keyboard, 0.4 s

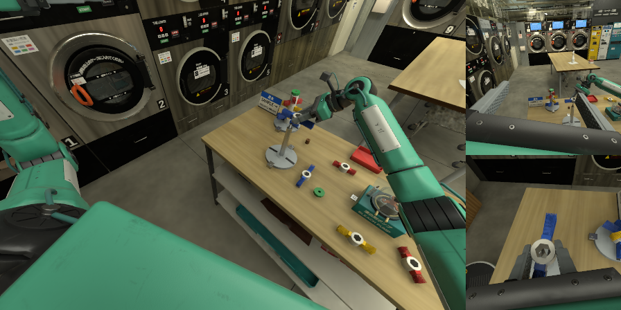R 250 416 563, -64 69 33, 46 0 89, 36. L -253 24 415, 77 7 64, 61 23 -76, 110. Base. Camera 650, 0 75 66, 100 0 0

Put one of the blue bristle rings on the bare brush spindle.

R> a14 f43 s4 x36
